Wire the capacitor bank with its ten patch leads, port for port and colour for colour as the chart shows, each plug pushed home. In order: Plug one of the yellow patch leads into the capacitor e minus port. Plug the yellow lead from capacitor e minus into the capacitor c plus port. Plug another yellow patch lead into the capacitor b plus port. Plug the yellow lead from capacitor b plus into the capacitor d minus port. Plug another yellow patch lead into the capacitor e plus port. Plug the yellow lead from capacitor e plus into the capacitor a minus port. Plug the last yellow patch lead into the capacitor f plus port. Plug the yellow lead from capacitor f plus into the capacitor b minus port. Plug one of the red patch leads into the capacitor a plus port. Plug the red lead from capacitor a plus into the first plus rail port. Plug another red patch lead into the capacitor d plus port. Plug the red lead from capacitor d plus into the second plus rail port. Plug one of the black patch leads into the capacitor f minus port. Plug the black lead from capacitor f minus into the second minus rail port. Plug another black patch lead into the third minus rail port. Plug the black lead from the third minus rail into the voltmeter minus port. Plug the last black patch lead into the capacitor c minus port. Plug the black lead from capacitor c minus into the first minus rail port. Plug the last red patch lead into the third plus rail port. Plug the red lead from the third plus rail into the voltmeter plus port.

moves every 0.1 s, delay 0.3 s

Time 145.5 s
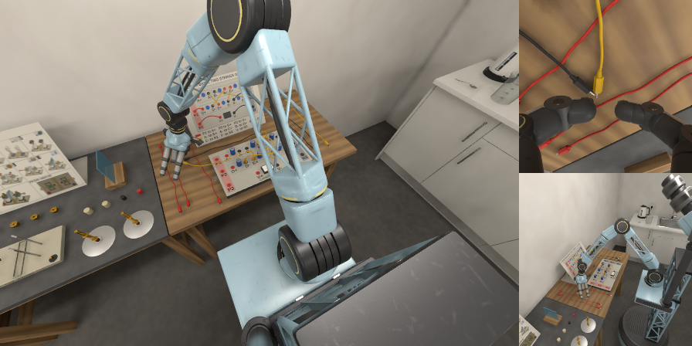C555 R409677395480598498475493403018t500478658i530625657m500520660r470624658e495527356

R504526500500502500500e487510506
R500518499e491509505
R500512500e495507504
R500508500
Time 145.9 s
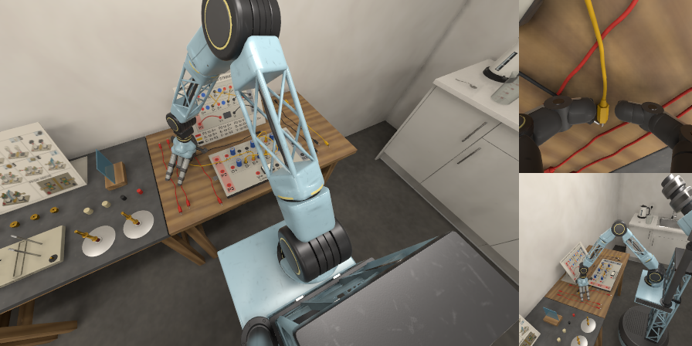C556 R412689395480598499469493405018t500478658i530625657m500520660r470624658e491531359

R500507499500500500500t500499502
Rt500499502i500499501m500498500
Rt500501501i500495504m500495498r500498502
Rt500504499i500493506m500490496r500495505
